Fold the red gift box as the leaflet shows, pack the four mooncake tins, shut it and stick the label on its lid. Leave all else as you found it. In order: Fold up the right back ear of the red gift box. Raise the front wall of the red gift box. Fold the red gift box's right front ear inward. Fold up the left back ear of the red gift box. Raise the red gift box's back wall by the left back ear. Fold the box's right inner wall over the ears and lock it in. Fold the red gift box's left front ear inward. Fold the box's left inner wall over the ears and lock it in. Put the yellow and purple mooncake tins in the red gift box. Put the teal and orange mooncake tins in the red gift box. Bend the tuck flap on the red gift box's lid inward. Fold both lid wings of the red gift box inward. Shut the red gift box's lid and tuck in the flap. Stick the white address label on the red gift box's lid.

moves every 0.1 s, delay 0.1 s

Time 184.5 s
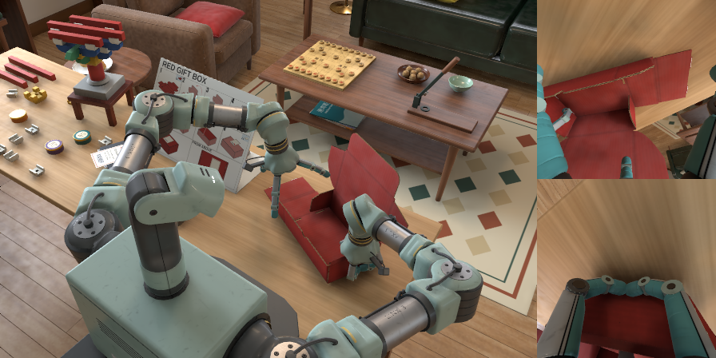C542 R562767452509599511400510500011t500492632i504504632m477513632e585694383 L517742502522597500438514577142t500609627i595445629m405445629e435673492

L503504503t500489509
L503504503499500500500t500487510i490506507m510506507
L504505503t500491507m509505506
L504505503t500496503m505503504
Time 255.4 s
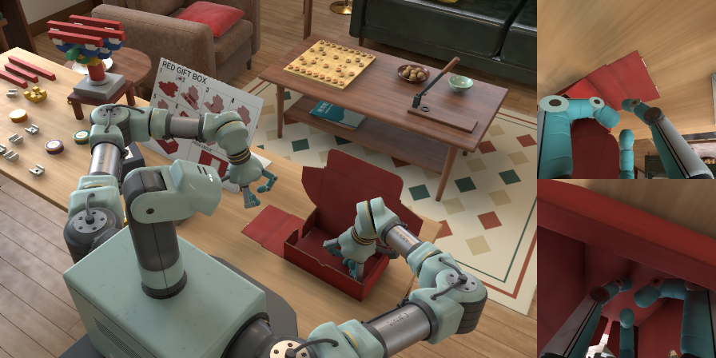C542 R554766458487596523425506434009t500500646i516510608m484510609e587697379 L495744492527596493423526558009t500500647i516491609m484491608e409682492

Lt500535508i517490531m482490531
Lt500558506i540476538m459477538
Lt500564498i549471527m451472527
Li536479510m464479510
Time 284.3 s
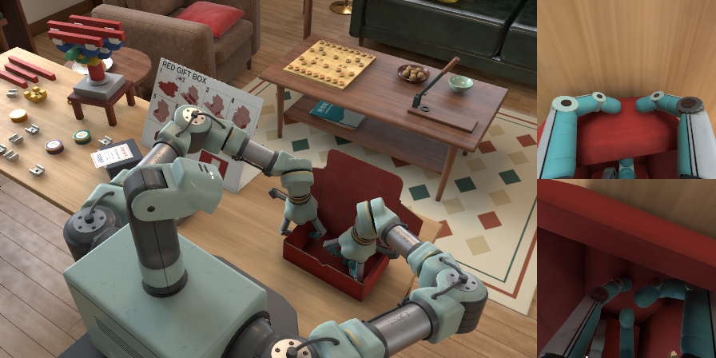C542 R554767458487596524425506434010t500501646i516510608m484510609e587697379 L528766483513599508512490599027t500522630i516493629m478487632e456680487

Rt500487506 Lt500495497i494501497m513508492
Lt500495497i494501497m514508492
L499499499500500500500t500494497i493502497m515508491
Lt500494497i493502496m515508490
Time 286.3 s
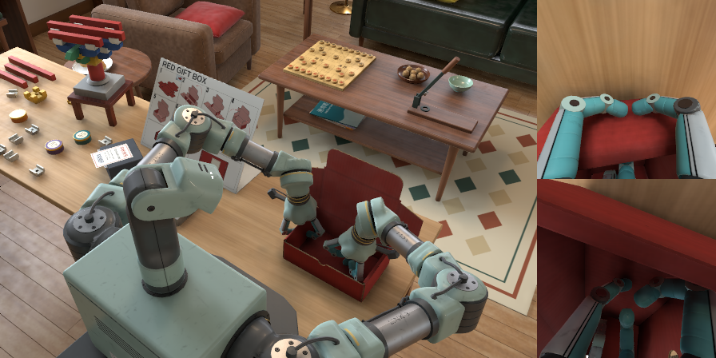C542 R554767458487596523425506434010t500501646i516510608m484510609e587696379 L527766483513599508511491599015t500517628i510499625m483490631e455680487

L499492500t500493495
Li493499496
L500493500t500487494i488502495m523513483
Rt500485506
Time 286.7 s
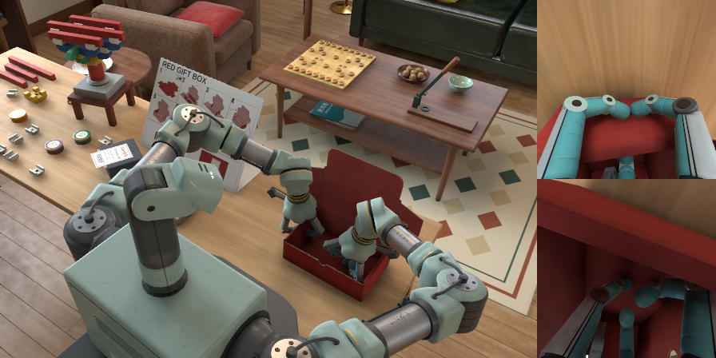C542 R554766458487596524425506434009t500501646i516510608m484510609e587696379 L527765483513599508511491599011t500514628i508500623m483490631e455679487

Li488502495m524514483
Lt500488493i488502493m523514481
Lm523514480
Rt500487506
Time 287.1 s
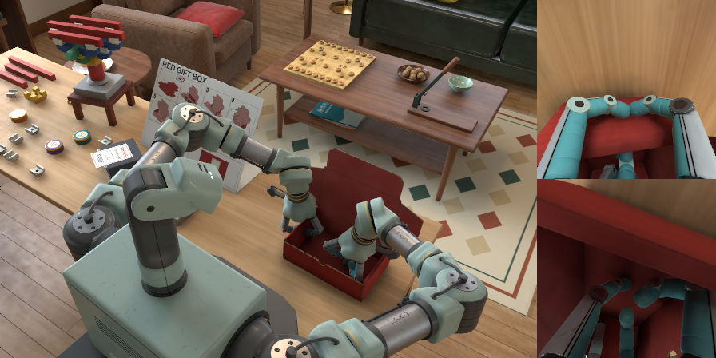C542 R554767458487596524425506434009t500500646i516510608m484510609e587697379 L527764484513599508511491599009t500512630i507500626m484490633e455679487

hold
Rt500487507
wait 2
R500500498t500488507
R500492498
R500484499
R500476500t500490504
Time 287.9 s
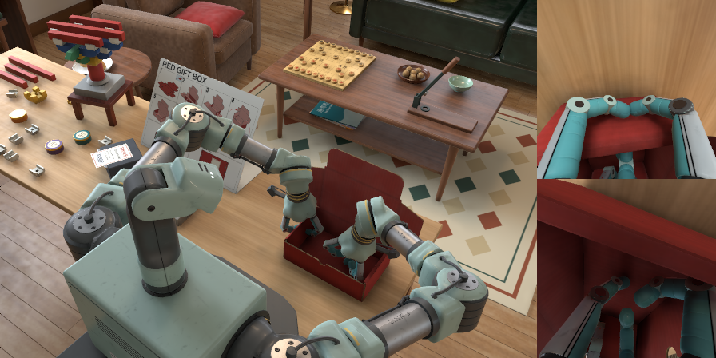C542 R554765458486596523425505434015t500491652i516510608m484510609e587695379 L527764484513599508511491599008t500512630i507500626m485490633e455679487

R495467498503503498500t500503498
R491462496505506495500t500509496
R488459494507508493500t500511495
R487460495507509493500
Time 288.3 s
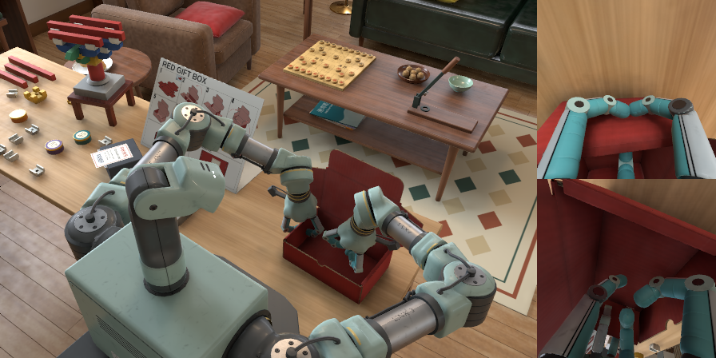C542 R553753457492596528422511438012t500496649i516510608m484510609e589688378 L527764483513599508512491599008t500512630i507500626m485490633e455679487

R479468496508510493500t500504498
R468477498509511493500
R459484499510512493500
R457485500510512493500
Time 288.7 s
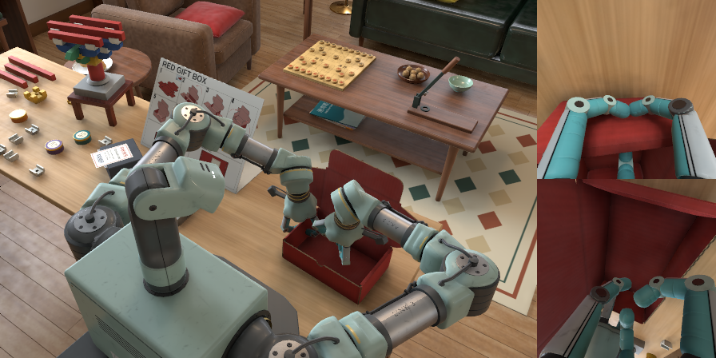C542 R544744457504593537417524450009t500500647i516510608m484510609e587683382 L527764484513599508512491599008t500512630i507500626m485490633e455679487

R457486500510512493500
R457487501510512493500
R458493505509510492500e465486541 L499499499
R459500510507508491500e457480544 Le503499500
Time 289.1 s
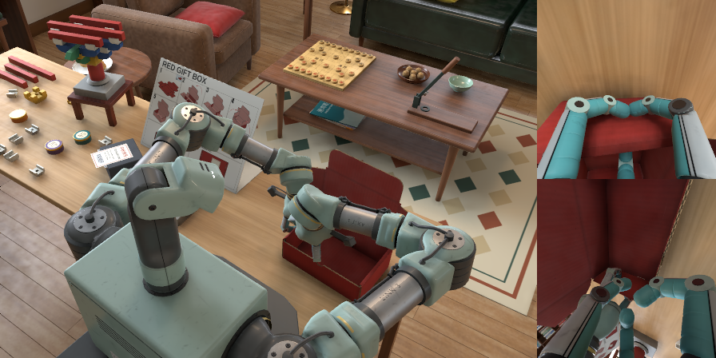C542 R530740458518587546413536466009t500500647i516510608m484510609e578679394 L527764484513599508512491599008t500512630i507500626m485490633e455679487

R461505514506506490500e450475545
R464505515505505491500e447474541
R475504511504503494500e462482527
hold
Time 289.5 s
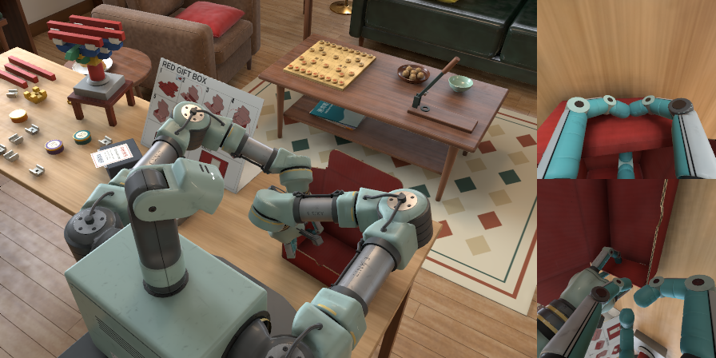C542 R518742464530581550416548473009t500500647i516510608m484510609e561671409 L527764484513599508512491599008t500511630i507500626m485490633e455678487

hold
R501499498500500500500
Lt500490492i488503491m522515480
Lt500492494i491502493m517512486
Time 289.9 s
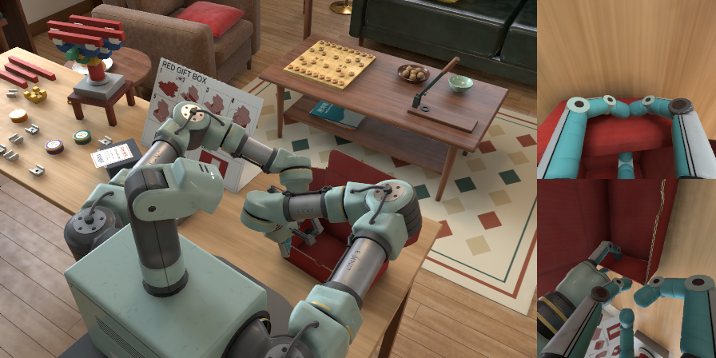C542 R517742464531581550416548474009t500500647i516510608m484510609e560670410 L527764484513599508512491599008t500512630i507500626m485490633e455678487

Lt500497498i496501498m506505496
Lt500501500i501500500m499500500
Lt500502500i502499500m498499500
Lt500504500i503498500m498498500
Lt500504500i503498500m498498499
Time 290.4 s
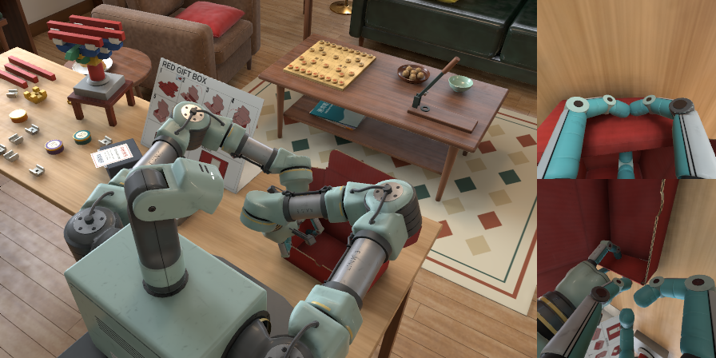C542 R517742464531581550416548474009t500500647i516510608m484510609e560670410 L527764484513599508512491599012t500513630i508500626m483488633e455678487

hold
Li502498501
hold
hold
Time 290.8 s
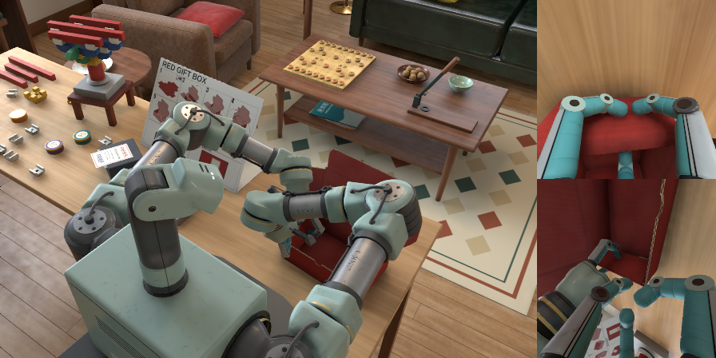C542 R517742464531581550416548474009t500500647i516510608m484510609e560670410 L527764484513599508512491599018t500517630i511498626m481486633e455678487

Lm500501500
L500501498501501501500
L500503497501503502500
L500504496502504502500
L500504496502504502500i499500500
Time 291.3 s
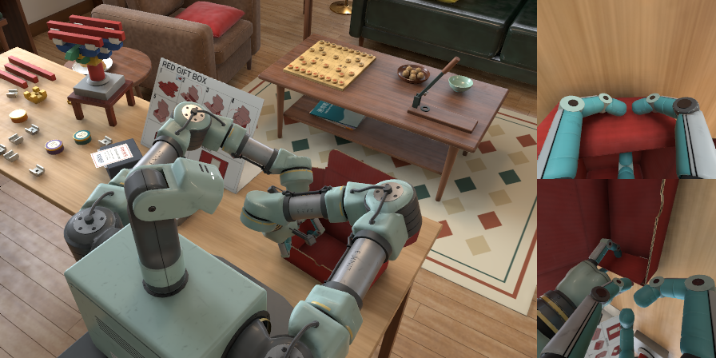C542 R517742464531581550416548474009t500500647i516510608m484510609e560670410 L527765483512599508514490599019t500517630i512498627m480487633e456678487

L500503497m501500501
L500501498501502501500t500499500m502500501
hold
Lt500502503i500495506m501502499
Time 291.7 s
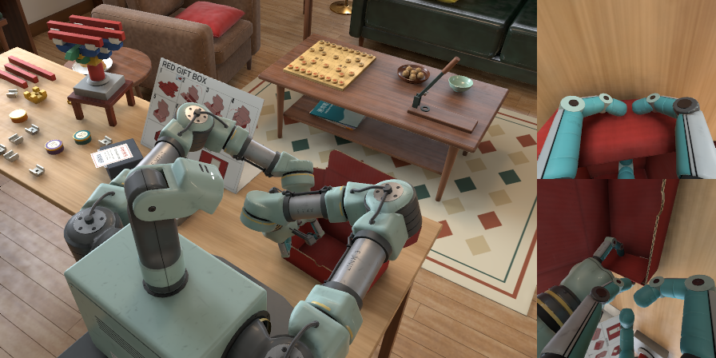C542 R517742464531581550416548474009t500500647i516510608m484510609e560670410 L527766483511599510517489598018t500517630i511498627m480487634e457678486

Li503494506m502503499
Lt500495499i495499500m510507493
Lt500488492i486505489m519512486
L500499499t500488492i485507488
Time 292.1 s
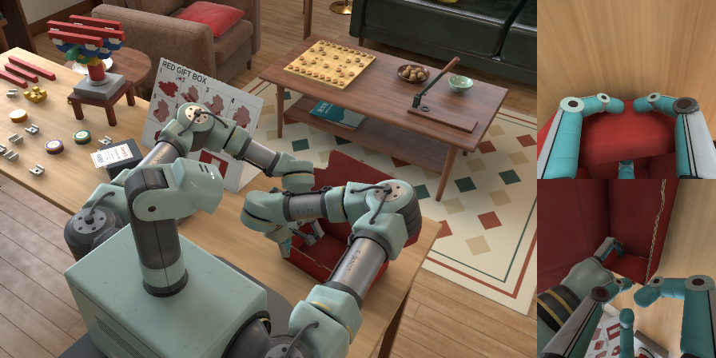C542 R517742464531581550416548474009t500500647i516510608m484510609e560670410 L527766483510599509517489598017t500516631i512495631m482489632e457678486

Lt500490494i487505491m517510488
Lt500493497i491501496m516509490
hold
Lm515510489
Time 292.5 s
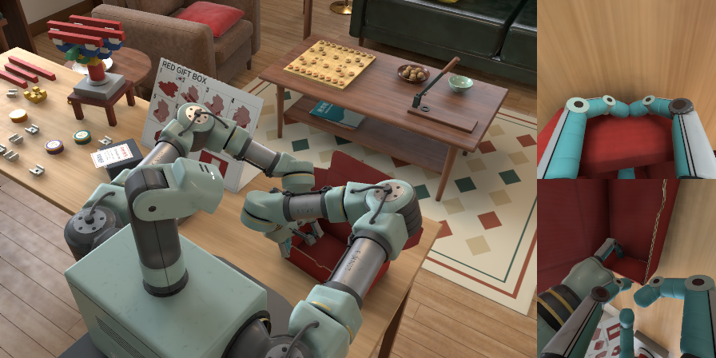C542 R517742464531581550416548474009t500500647i516510608m484510609e560670410 L527766483510599510517489598008t500511629i507499627m485491632e457678486

Li491501495m516510488
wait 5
Li491500495m515511487
hold
hold
hold
hold
L500498498i491499496
hold
L499498498
hold
Li491498496m516512486
hold
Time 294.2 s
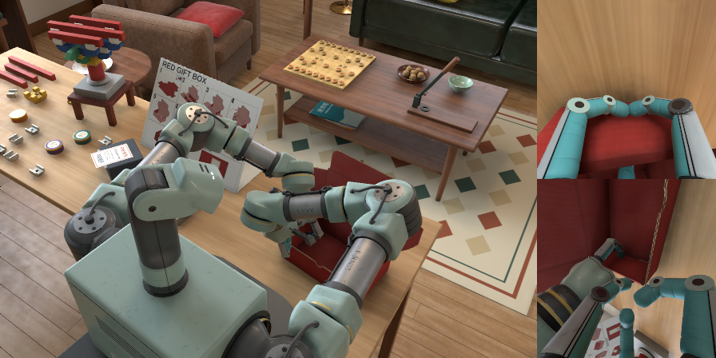C542 R517742464531581550416548474009t500500647i516510608m484510609e560670410 L527766483510599510517489598007t500511630i507499628m485491632e457678486

R499499500500501500500
R496504506500506500500e487502507
R492509512500511500500e477502513
R493511511e476501513
R495508507500506500500e485499508 L500497499
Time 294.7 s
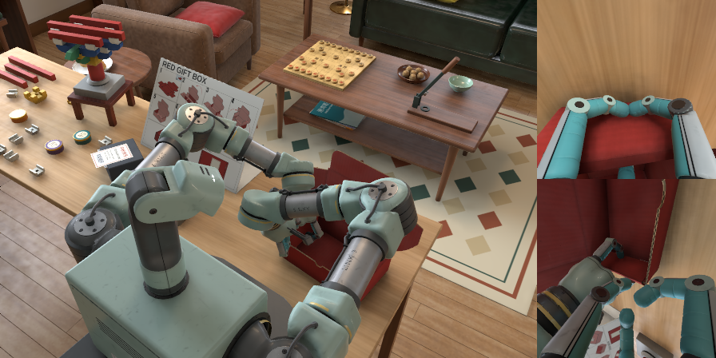C542 R516745466534581548415548480009t500500647i516510608m484510609e554670413 L527766482510599510517489598007t500511630i507499628m485491632e457679486

R499506501e492498504
R500506499e496500502 Li491497497m516512485
R501506498
R500507499
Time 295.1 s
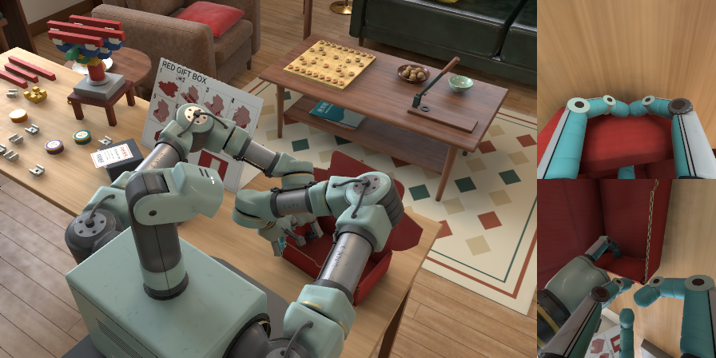C542 R515747468536581546414548483009t500501647i516510608m484510609e551669414 L527766483510599510517489598007t500511630i507499628m485491632e457679486

R499508499
R500509499t500499500
R501509498
Lt500494496i491503493m515509489
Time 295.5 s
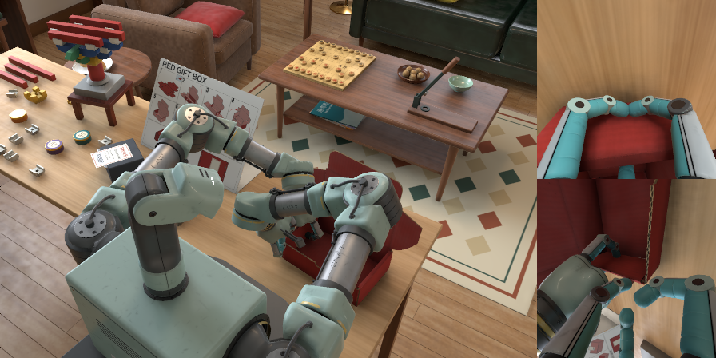C542 R515749468536581547414548483009t500500646i516510608m484510609e551670415 L527766482510599510517489598007t500511629i507499628m485491632e457679486

Lm515509488
Lt500493495i490503492m516509487
Lt500492494i488504490m518511485
Rt500500501 Lt500490492i486505487m520512482
Lt500489492m521512482
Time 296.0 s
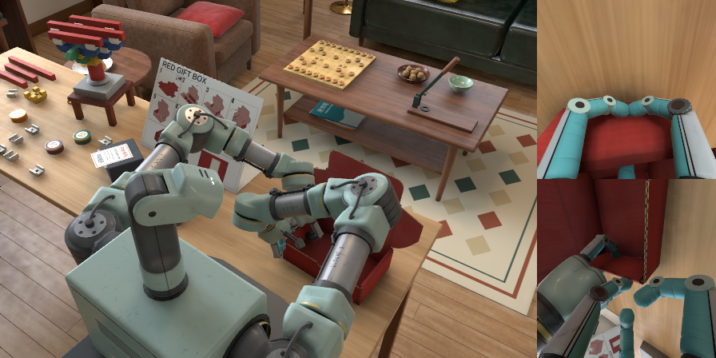C542 R515749468536580547414548483009t500500646i516510608m484510609e551670415 L527766483510599510517489598006t500510629i506499628m485491632e457679486

Li485506487
hold
R501504498499499500500t500499501
R501498498499496500500
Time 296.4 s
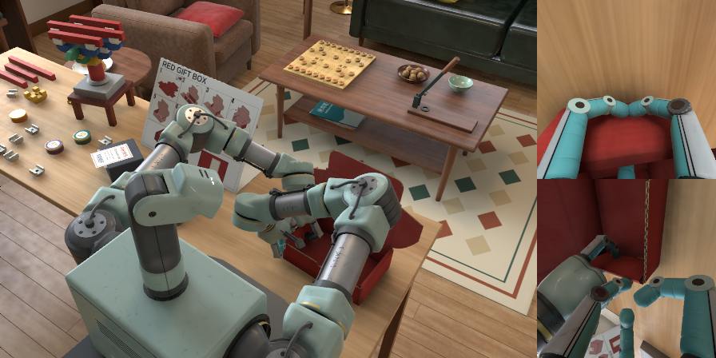C542 R515749468536580547414548483009t500500646i516510608m484510609e551670415 L527766483510599510517489598006t500510629i506499628m486492632e457679486

R502492497499494500500
R504490496499494500500
R505490494
R504494494
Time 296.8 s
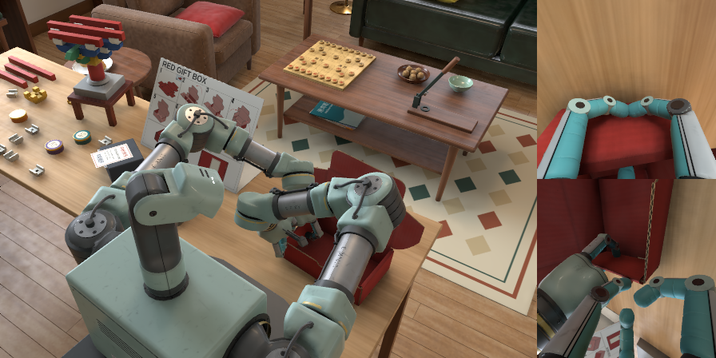C542 R516747468533581548415548478009t500500647i516510608m484510609e554668413 L527766483510599510517489598005t500510629i506499628m486491632e457679486

Rt500501500 Lt500492494i487505489m518511484
Lt500495496i491503492m514509488
hold
hold
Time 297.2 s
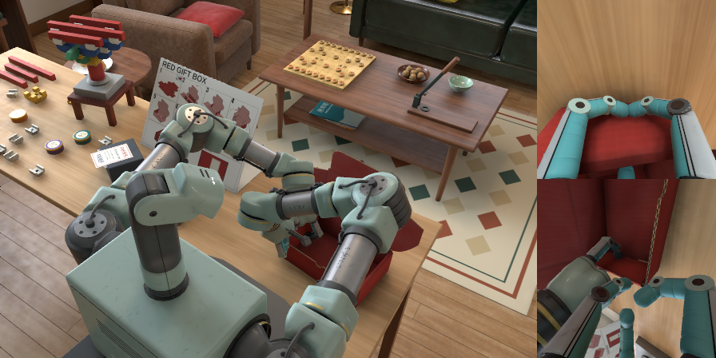C542 R516746467533581548415548477009t500500647i516510608m484510609e554668412 L527766483510599510517489598005t500510629i506499628m486491632e457679486

L500500499
L500502499i491502493
L500503499
L500504499
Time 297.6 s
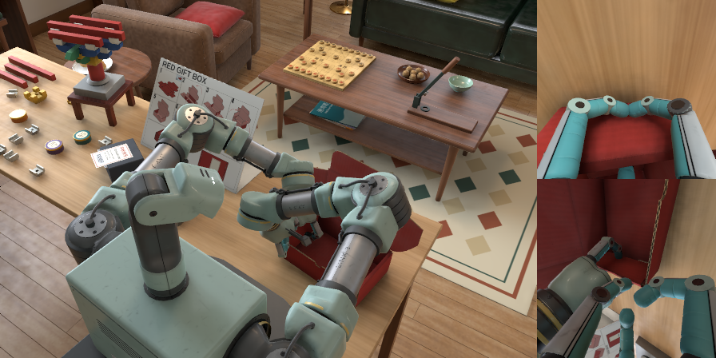C542 R516746467533581548415548477009t500500647i516510608m484510609e554668412 L527767483510599510517489598006t500510629i506499628m486491632e457679486

hold
Lt500493495i489503491m516510487
Lt500491494i487504489m518511485
Lt500490493i485505487m520512482
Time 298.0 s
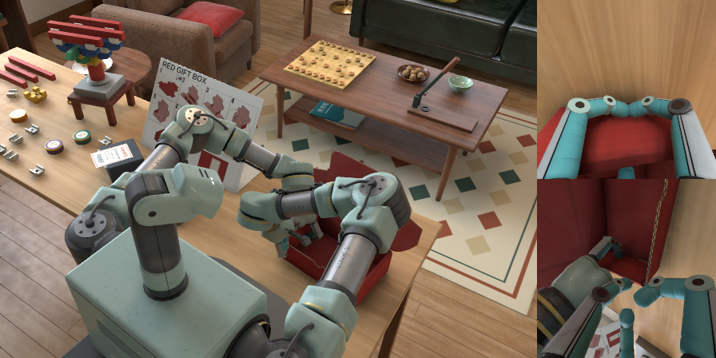C542 R516746467533581548415548477009t500500647i516510608m484510609e554668412 L527767483511599510517489598006t500510628i506499628m486491631e457680486

hold
L499501498
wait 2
R499500501500503500500
R497502502500505500500
R497504502500505500500
R498506501
